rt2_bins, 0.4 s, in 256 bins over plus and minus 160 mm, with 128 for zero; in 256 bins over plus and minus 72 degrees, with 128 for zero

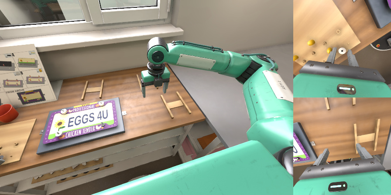R 500 -167 117, 0 -1 -100, 0 -100 1, 92. L 410 492 31, 1 -1 -100, -77 -64 0, 37. Base. Head -16 48. Camera 129 -21 523, 64 -19 -75, -28 -96 0

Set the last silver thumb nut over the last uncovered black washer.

0 128 128 128 128 128 128 41 129 127 118 129 128 128 169 128 128 128 128 128
